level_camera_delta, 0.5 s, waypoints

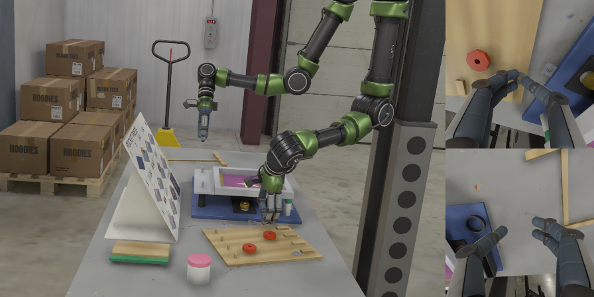R -39 445 1943, 0 100 1, -5 -1 100, 40, tips 0 -29 145, 12 28 147, -12 28 146. L 171 547 1403, 0 100 0, -38 0 92, 4, tips 0 11 146, 12 -10 148, -12 -10 147. Base. Camera 587, 2 24 97, 100 -8 0

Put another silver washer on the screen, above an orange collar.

R500500500500500500501t500500500i500500500m500500500 L438416592501513500496t500495498i500505498m500505498 B500500500
